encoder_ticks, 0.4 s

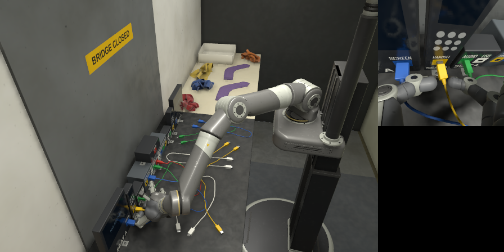R joints -41 77 27 59 111 -76 39, 665 503 48, 72 -23 -66, -15 -97 18, 18, tips 0 -19 155, 30 122 160, 0 22 161, -30 126 155. Torso joints 868. Camera 223 1206 1047, 24 -78 -58, -96 -27 -3
1581,2927,2350,2719,3305,1185,2487,18,0,-19,155,30,122,160,0,22,161,-30,126,155,868

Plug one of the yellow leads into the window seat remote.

1636,2857,2337,2886,3141,1352,2530,28,0,-27,159,30,126,156,0,23,161,-30,125,156,868
